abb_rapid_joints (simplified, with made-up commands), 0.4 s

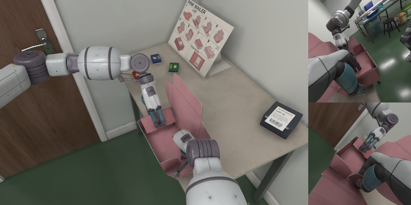R joints 101 48 -84 103 81 -42 -28, 754 -85 49, 25 1 -97, 24 97 7, 0, tips 20 47 152, 28 64 153, 5 63 154. L joints 104 42 -81 82 119 -69 -74, 756 130 63, -1 -10 -100, 23 97 -10, 57, tips 22 -20 154, 30 -96 155, 6 -98 154. Torso joints 393. Base. Camera 390 -424 864, 39 57 -72, 78 -62 -7
T_ROB_R: MoveAbsJ [101.5,48.0,-83.5,102.9,80.7,-42.4,-27.8], v10, fine, tool0;
T_ROB_R: g_MoveTo 0.0;
T_ROB_R: Set_thumb [20.1,47.2,151.8];
T_ROB_R: Set_index [27.9,64.5,153.3];
T_ROB_R: Set_middle [5.2,63.3,153.7];
T_ROB_L: MoveAbsJ [103.7,42.5,-81.0,82.0,118.5,-69.4,-74.0], v10, fine, tool0;
T_ROB_L: g_MoveTo 56.8;
T_ROB_L: Set_thumb [21.6,-19.7,153.6];
T_ROB_L: Set_index [29.6,-95.9,154.7];
T_ROB_L: Set_middle [5.9,-98.0,154.2];
Set_torso [392.5];
Set_base [0.0,0.0,0.0];

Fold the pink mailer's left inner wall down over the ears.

T_ROB_R: MoveAbsJ [101.2,47.6,-83.6,102.2,81.5,-42.4,-28.4], v10, fine, tool0;
T_ROB_R: Set_thumb [28.1,79.1,136.9];
T_ROB_R: Set_index [29.0,42.1,142.2];
T_ROB_R: Set_middle [6.6,52.2,148.4];
T_ROB_L: MoveAbsJ [103.0,42.0,-81.5,81.0,117.6,-69.3,-74.6], v30, fine, tool0;
T_ROB_L: g_MoveTo 38.9;
T_ROB_L: Set_thumb [21.7,-26.0,152.6];
T_ROB_L: Set_index [29.6,-91.9,154.7];
T_ROB_L: Set_middle [5.9,-97.0,154.2];
Set_base [0.2,0.0,0.0];
